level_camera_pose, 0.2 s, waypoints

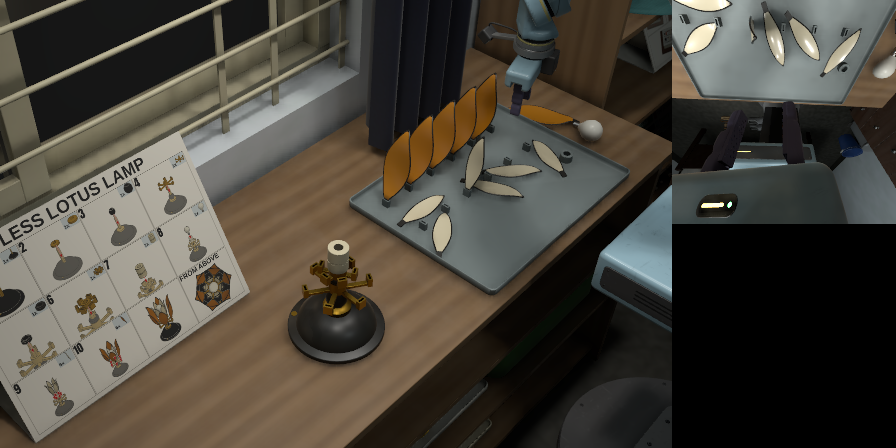R 351 912 1346, 0 100 1, 45 -1 89, 44. Base. Camera 1139, 1 67 74, 100 -2 0
R588728586500600501545499589044 B500500500

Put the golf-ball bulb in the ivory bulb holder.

R593732590500600500525500597053
